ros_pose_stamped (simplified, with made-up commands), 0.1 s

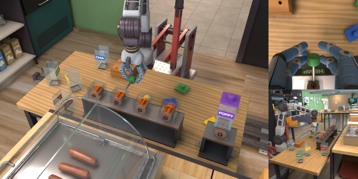R 738 204 134, -9 -1 -100, -12 99 0, 22, tips 18 -19 146, 18 19 146, -18 21 147, -18 -21 147. Base. Camera 1538 699 865, -65 -40 -65, -52 86 -1
pose: {position: {x: 0.7375, y: 0.2044, z: 0.1344}, orientation: {x: 0.062, y: -0.997, z: 0.002, w: 0.047}}
gripper: {position: 0.0218}
thumb: {thumb_x: 0.0184, thumb_y: -0.0189, thumb_z: 0.1465}
index: {index_x: 0.0184, index_y: 0.0188, index_z: 0.1464}
middle: {middle_x: -0.0184, middle_y: 0.0208, middle_z: 0.1470}
ring: {ring_x: -0.0184, ring_y: -0.0209, ring_z: 0.1469}
base: {forward: 0.0000, left: 0.0000, turn_left: 0.000}

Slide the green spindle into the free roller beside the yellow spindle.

pose: {position: {x: 0.7418, y: 0.2041, z: 0.1342}, orientation: {x: 0.061, y: -0.997, z: 0.004, w: 0.047}}
gripper: {position: 0.0220}
thumb: {thumb_x: 0.0184, thumb_y: -0.0191, thumb_z: 0.1465}
index: {index_x: 0.0184, index_y: 0.0192, index_z: 0.1465}
middle: {middle_x: -0.0184, middle_y: -0.0006, middle_z: 0.1390}
ring: {ring_x: -0.0184, ring_y: 0.0006, ring_z: 0.1389}
